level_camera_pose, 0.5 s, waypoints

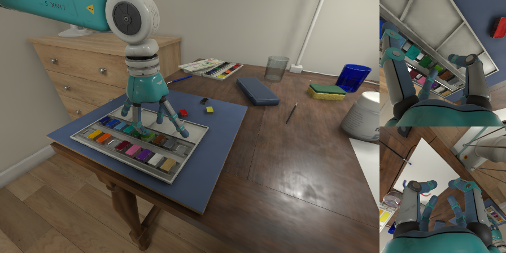R 362 57 9, 0 100 1, -87 -1 49, 34, tips 0 -24 123, 24 0 123, 0 24 123, -24 0 123. L -87 230 314, 0 100 -1, 45 0 89, 33, tips 0 23 123, 91 0 113, 0 -23 123, -87 0 116. Base. Head 29 37. Camera 266, 0 60 80, 100 0 0
R591514252500600501413499549034t500500500i500500500m500500500r500500500 L478557329500600499545500589033t500500500i500500500m500500500r500500500 B500500500 E500500

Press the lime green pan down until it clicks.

L478561328500600500545500589034t500499500i505500496m500498500r495500496 E501500
